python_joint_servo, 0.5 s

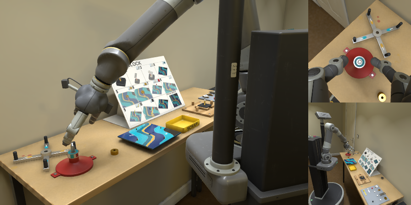R joints -45 6 30 125 -16 18 95, 216 529 979, 15 53 -84, 96 -28 0, 51, tips 0 -38 176, 30 125 157, 0 36 178, -30 125 157. Torso joints 673. Base. Camera -596 473 1315, 92 -24 -30, -26 -97 -2
arm.servo_j([-0.790, 0.113, 0.516, 2.190, -0.272, 0.319, 1.655])
arm.gripper.move(0.051)
arm.move_thumb(0.000, -0.038, 0.176)
arm.move_index(0.030, 0.125, 0.157)
arm.move_middle(0.000, 0.036, 0.178)
arm.move_ring(-0.030, 0.125, 0.157)
torso.move(0.673)
base.move(0.000, 0.000, 0.000)

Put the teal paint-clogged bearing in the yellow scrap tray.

arm.servo_j([-0.820, 0.133, 0.490, 2.197, -0.319, 0.294, 1.714])
arm.gripper.move(0.043)
arm.move_thumb(0.000, -0.034, 0.176)
arm.move_index(0.030, 0.123, 0.159)
arm.move_middle(0.000, 0.030, 0.177)
arm.move_ring(-0.030, 0.123, 0.158)
